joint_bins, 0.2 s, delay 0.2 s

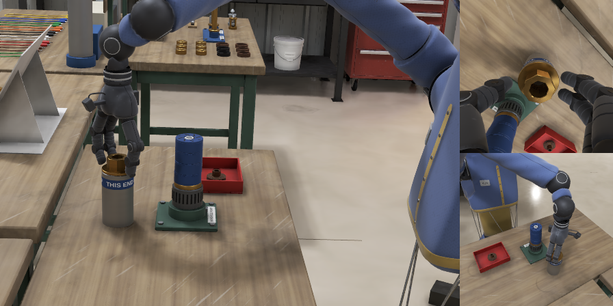R joints 131 -9 -136 73 -48 53 -140, 858 168 149, -1 0 -100, 70 -71 0, 75, tips 0 -50 177, 15 48 178, -15 48 178. Torso joints 452. Camera 491 1727 750, 7 -94 -34, -99 -9 5

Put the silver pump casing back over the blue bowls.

124 130 133 128 121 123 124 108 128 129 128 128 127 128 128 127 128 128
